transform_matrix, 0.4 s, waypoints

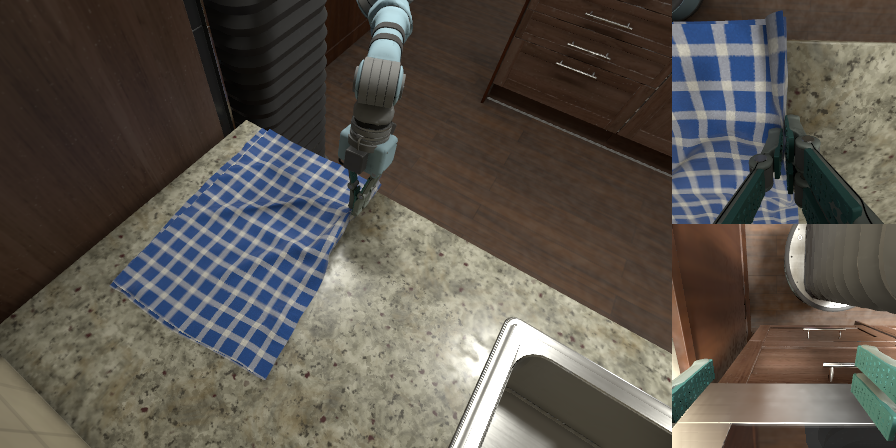R 222 -252 876, 0 0 -100, 0 100 0, 120. L 378 586 961, 20 7 -98, -3 100 6, 2. Camera 747 768 1527, -46 -28 -85, -57 82 3
right matrix: -1.000 0.000 0.000 0.222 0.000 1.000 0.000 -0.252 0.000 0.000 -1.000 0.876; gripper: 0.120
left matrix: -0.979 -0.032 0.202 0.378 -0.019 0.997 0.069 0.586 -0.203 0.063 -0.977 0.961; gripper: 0.002

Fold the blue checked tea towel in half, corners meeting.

left matrix: -0.979 -0.033 0.202 0.378 -0.019 0.997 0.073 0.600 -0.204 0.067 -0.977 0.961; gripper: 0.000
